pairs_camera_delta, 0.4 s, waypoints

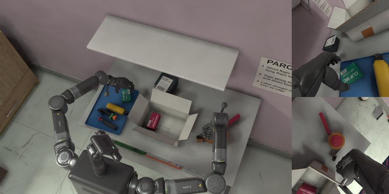R 325 177 1777, -59 10 80, 69 57 44, 0, tips 15 41 124, 21 51 126, 4 50 125, -12 51 122, -28 53 110. L -137 -38 2088, 11 40 91, -99 13 6, 81, tips 15 1 125, 21 -95 126, 4 -95 126, -12 -96 122, -28 -95 107. Base. Camera 1856, -11 -49 -86

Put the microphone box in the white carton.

R: position x=+0 y=+0 z=+0 thumb thumb_x=+1 thumb_y=+4 thumb_z=-1 index index_x=+0 index_y=-3 index_z=-1 middle middle_x=+0 middle_y=-1 middle_z=+0 little little_x=+0 little_y=+0 little_z=+0 | L: position x=+5 y=+24 z=+41 grip=-12 thumb thumb_x=+0 thumb_y=-7 thumb_z=+0 index index_x=+0 index_y=+4 index_z=+0 middle middle_x=+0 middle_y=+8 middle_z=+0 ring ring_x=+0 ring_y=+7 ring_z=+0 little little_x=+0 little_y=+7 little_z=+2 | base forward=+0 left=+0 turn_left=+0.0
